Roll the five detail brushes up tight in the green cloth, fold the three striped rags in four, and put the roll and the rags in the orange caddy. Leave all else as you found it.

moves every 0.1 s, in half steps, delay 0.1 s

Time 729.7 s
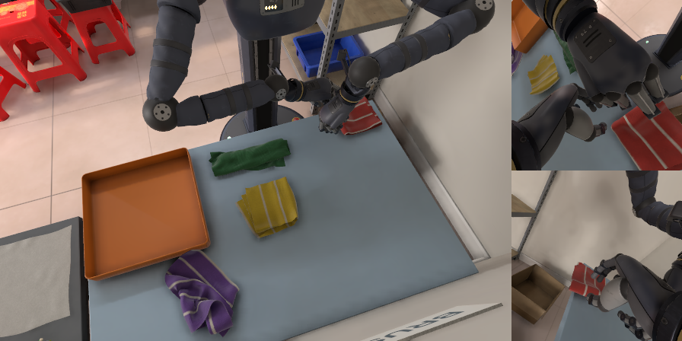C563 R548694411541590513586457526030t515524624i524569625m506570625r490540566l479539560e435652366 L555694388540591513587458527030t515476624i524431625m506431625r490460566l478461559e627628421

R491496486500508502500t500492500i500508500m500507500 L504494493495494503500
R482490473500514502500t500493500 L505490487492488506500e511490513
R475486459499520504500 L506486481490484508500
R467482447501528506500 L510480476487480511500
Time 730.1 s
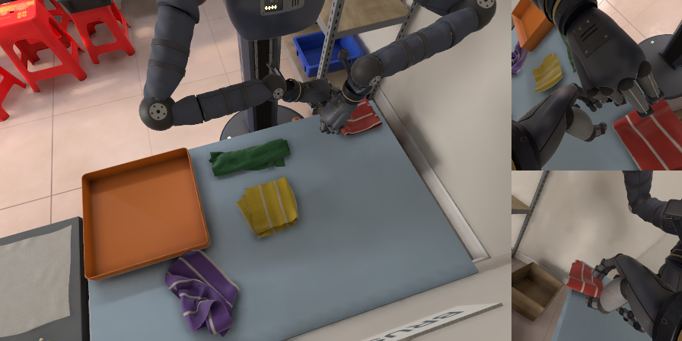C563 R546693407541591510588458521042t515518624i524576625m506575625r490540566l479539560e431652367 L556693386537592511586461532030t515476624i524431625m506430625r490460566l478461559e629627423

R461478438501532506500 L513476470485476513500
R457476430501536506500 L513476468482474514500
R457474427501538506500e449484517 L514474466480474514500
R457474427500538508500 L514474466480474514500
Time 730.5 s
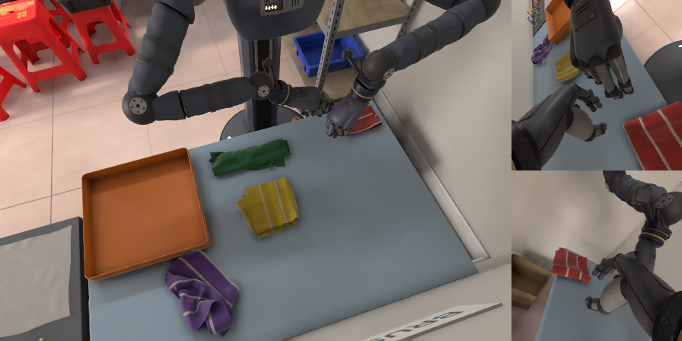C563 R538689394538593502593462500045t515517624i524577625m506576625r490540566l479539560e419652372 L558689379527596506582474550030t515476624i524431625m506430625r490460566l478461559e633626429

R457476427500536508500 L514474466480472516500
R455476426500536508500 L514476466482472516500
R455476428501538506500 L513476468482474514500
R457476427501538506500 L513476468482474514500
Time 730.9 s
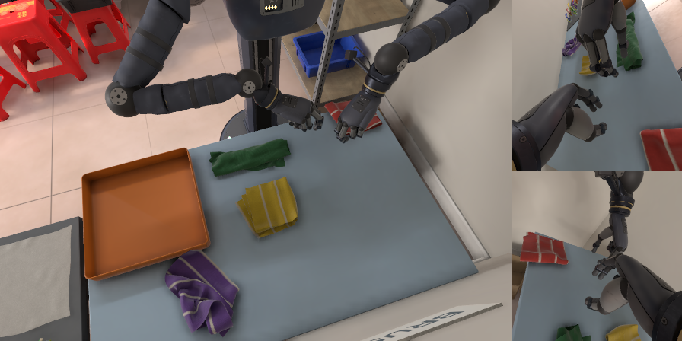C563 R528683377532595492591468474045t515517624i524577625m506577625r490540566l479539560e411647375 L561683372515599497572491569030t515476624i524431625m506430625r490460566l478461559e636626436

R457478427501538506500 L512478468484472517500
R457482427499536504500 L512478468486474517500
R455488426500536500500 L513482472489476520500
R455492428499538498500 L512484476493476521500
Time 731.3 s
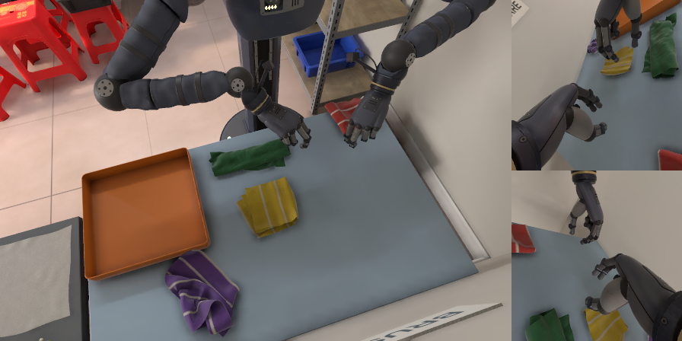C563 R518679361525596485581471449045t515517624i524577625m506577625r490540566l479539560e405644377 L563678364505599487557508582030t515476624i524431625m506430625r490460566l478461559e637628440

R455496428499538496500e480494514 L511486478497476524500
R453500428497538493500e480492514 L511486478498478524500
R453502428497538493500 L511488480500480527500
R455502428497538493500 L509488479500480527500
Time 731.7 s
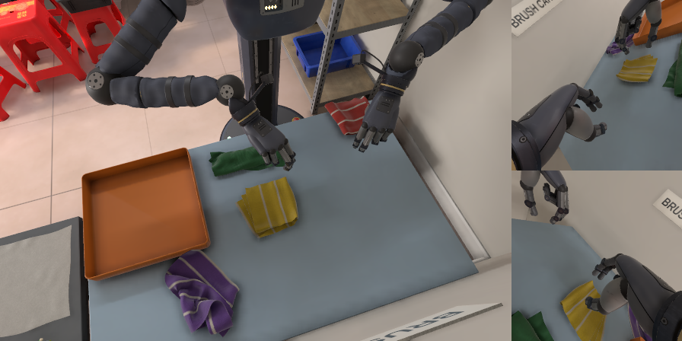C563 R508678345523595478562468428045t515517624i524577625m506577625r490540566l479539560e401642380 L565675359490598484539519590030t515476624i524431625m506430625r490460566l478461559e638630444

R455502428496538491500 L509488479500478527500
R455502428496538491500 L511488480498478524500
R455502428497538493500 L511490480500478525500
R455502428497538493500 L511488480500480527500
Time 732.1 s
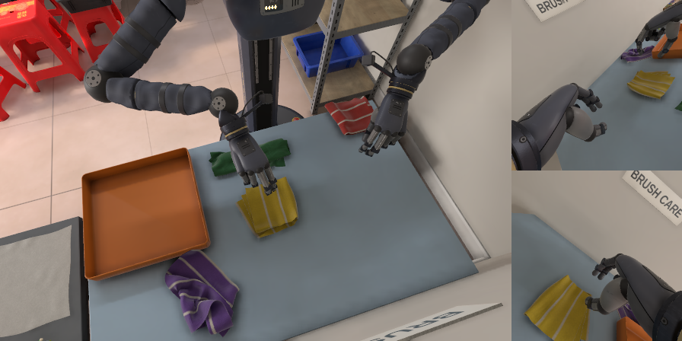C563 R498678328521593470537464415045t515517624i524577625m506577625r490540566l479539560e399643382 L566672354474594481520525595030t515476624i524431625m506430625r490460566l478461559e638632447

R455502428497538493500e510506494 L509488479498480526500
R455502428498538491500 L510490482500478525500
R457502428496536491500 L508490481500480525500e499508506
R460506433498536489500 L508492483500482527500
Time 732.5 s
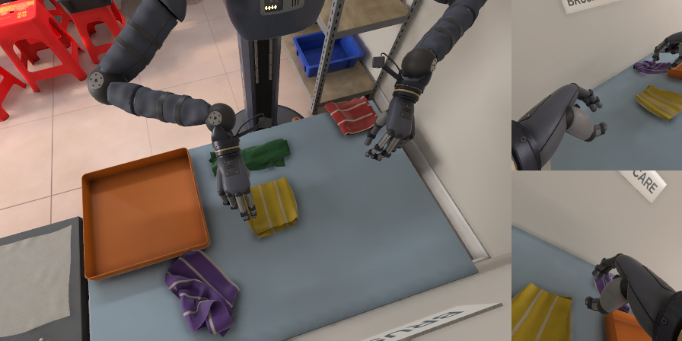C563 R488678312517591463509461408045t515517624i524577625m506577625r490540566l479539560e401645382 L568669350459588475499527596030t515476624i524431625m506430625r490460566l478461559e638634449

R463508438499536487500 L507494487500484525500
R466512443502534484500 L506496491500484525500
R469514446503532480500 L504494493500486525500
R473516449503530478500 L503496495503490523500
